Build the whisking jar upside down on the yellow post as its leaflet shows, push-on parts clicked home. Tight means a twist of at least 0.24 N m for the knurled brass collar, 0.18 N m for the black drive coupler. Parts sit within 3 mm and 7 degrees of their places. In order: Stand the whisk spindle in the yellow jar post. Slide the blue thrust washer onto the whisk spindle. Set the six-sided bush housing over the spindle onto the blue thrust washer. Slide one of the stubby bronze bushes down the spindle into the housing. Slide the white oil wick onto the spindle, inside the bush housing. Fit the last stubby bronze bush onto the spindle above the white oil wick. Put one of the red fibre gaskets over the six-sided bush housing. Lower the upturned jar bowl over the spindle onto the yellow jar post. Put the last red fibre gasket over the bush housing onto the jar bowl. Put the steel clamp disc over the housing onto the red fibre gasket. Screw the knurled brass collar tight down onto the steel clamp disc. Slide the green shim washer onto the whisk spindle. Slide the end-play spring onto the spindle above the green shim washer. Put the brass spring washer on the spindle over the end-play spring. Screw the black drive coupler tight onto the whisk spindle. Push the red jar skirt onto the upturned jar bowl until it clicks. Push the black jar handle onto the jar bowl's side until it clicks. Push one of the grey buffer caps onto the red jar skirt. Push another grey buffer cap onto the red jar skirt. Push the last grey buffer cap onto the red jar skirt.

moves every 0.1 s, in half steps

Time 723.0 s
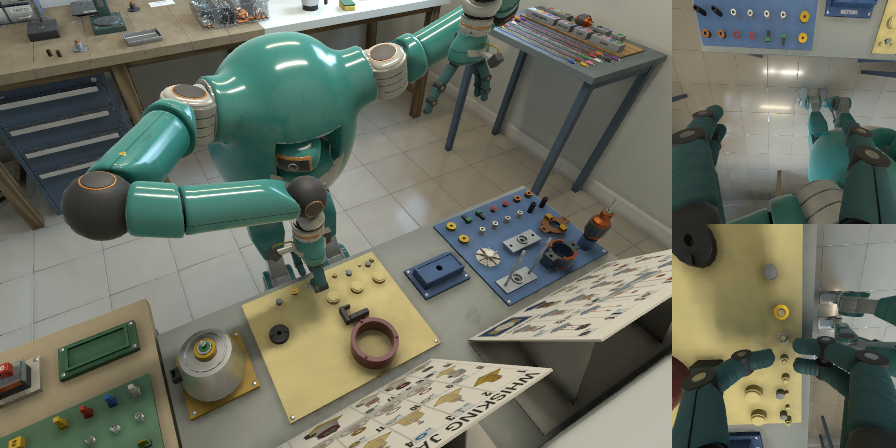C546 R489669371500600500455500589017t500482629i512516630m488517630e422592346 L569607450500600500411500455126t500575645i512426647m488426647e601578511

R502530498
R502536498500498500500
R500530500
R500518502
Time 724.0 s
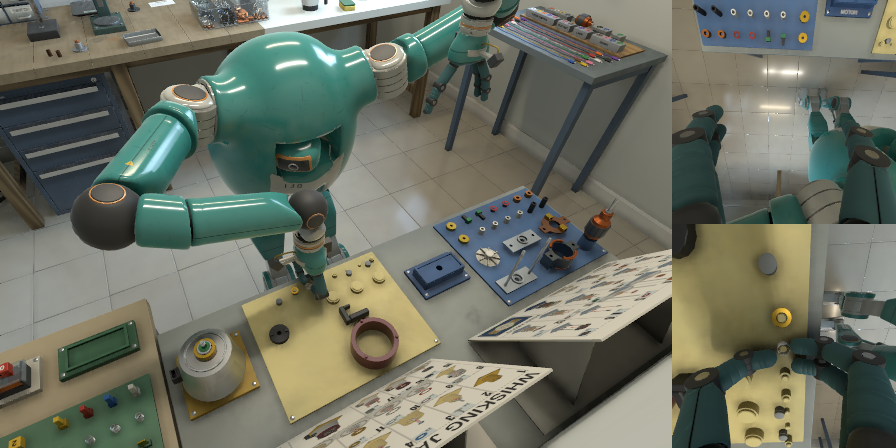C546 R489676371500600500454500589011t500485629i512513630m488513630e423597346 L569607450500600500411500455126t500575645i512426647m488426647e601578511

Rt500503500i500495500m500495500
Rt500503500
Rt500498500i500501500m500496500
Ri500501500m500495500
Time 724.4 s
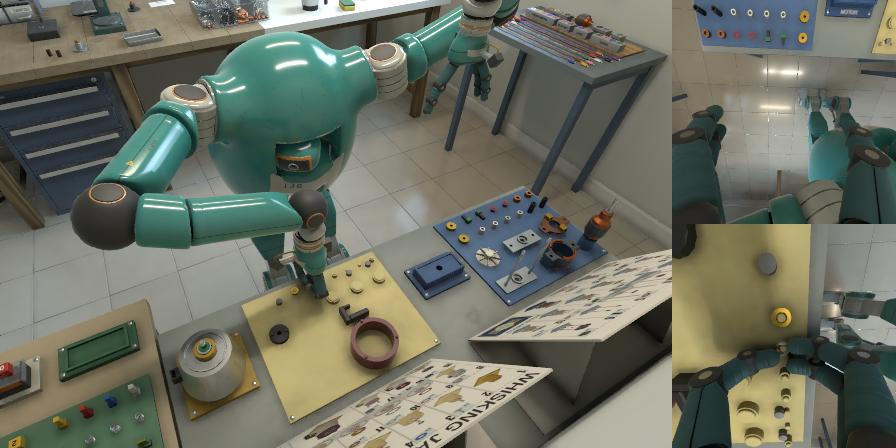C546 R489676371500600500454500589006t500487629i512511631m488509630e423597346 L569607450500600500411500455126t500575645i512426647m488426647e601578511

hold
Rt500502500i500498500m500501500
Rm500502500
Rm500502500
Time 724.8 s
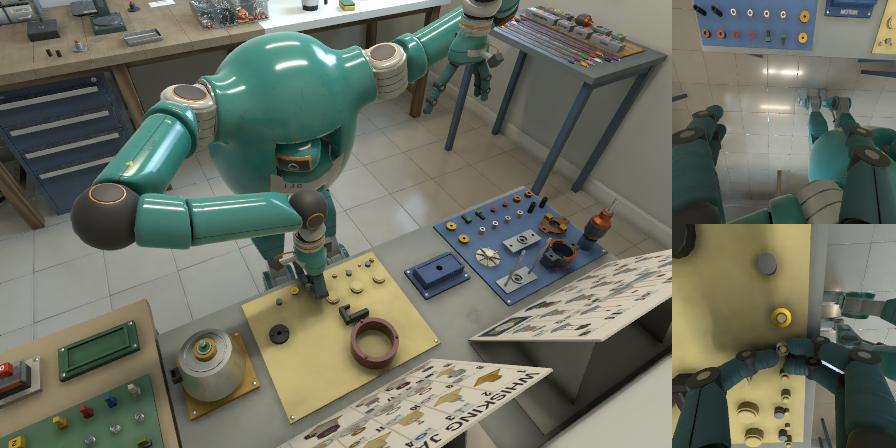C546 R489676371500600500454500589005t500487629i512511630m488507630e423597346 L569607450500600500411500455126t500575645i512426647m488426647e601578511

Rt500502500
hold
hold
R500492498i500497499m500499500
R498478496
